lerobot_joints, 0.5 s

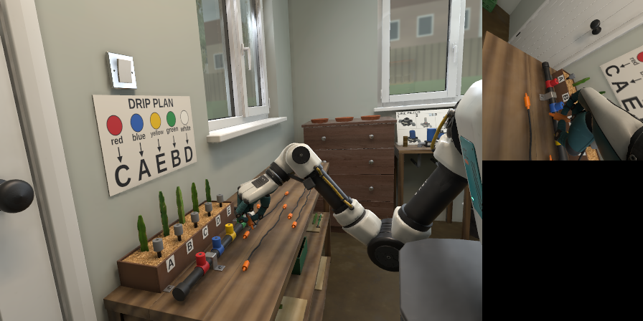R joints 33 13 121 40 -94 -41, 564 -191 98, 37 -2 -93, 53 83 19, 1, tips 18 34 106, 19 57 108, 6 45 62, -10 43 56, -22 42 51. Torso joints 188. Base. Camera 206 465 409, 47 -86 -18, -88 -47 -8
{"j1.pos": 33.4, "j2.pos": 12.8, "j3.pos": 120.7, "j4.pos": 40.4, "j5.pos": -93.8, "j6.pos": -41.0, "grip.pos": 1, "thumb_x.pos": 17.8, "thumb_y.pos": 34.5, "thumb_z.pos": 106.0, "index_x.pos": 19.1, "index_y.pos": 56.8, "index_z.pos": 107.8, "middle_x.pos": 6.3, "middle_y.pos": 44.7, "middle_z.pos": 62.2, "ring_x.pos": -10.1, "ring_y.pos": 42.8, "ring_z.pos": 55.6, "little_x.pos": -21.8, "little_y.pos": 41.7, "little_z.pos": 50.8, "t1.pos": 187.6, "forward.pos": 0.0, "left.pos": 0.0, "turn_left.pos": 0.0}

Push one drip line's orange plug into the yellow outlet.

{"j1.pos": 32.2, "j2.pos": 14.5, "j3.pos": 116.8, "j4.pos": 39.8, "j5.pos": -75.5, "j6.pos": -74.1, "grip.pos": 0, "thumb_x.pos": 19.8, "thumb_y.pos": 52.5, "thumb_z.pos": 95.0, "index_x.pos": 22.1, "index_y.pos": 38.8, "index_z.pos": 95.8, "middle_x.pos": 6.3, "middle_y.pos": 44.7, "middle_z.pos": 62.1, "ring_x.pos": -10.6, "ring_y.pos": 42.2, "ring_z.pos": 55.9, "little_x.pos": -21.2, "little_y.pos": 41.0, "little_z.pos": 51.2, "t1.pos": 187.5, "forward.pos": 0.1, "left.pos": 0.2, "turn_left.pos": 0.0}
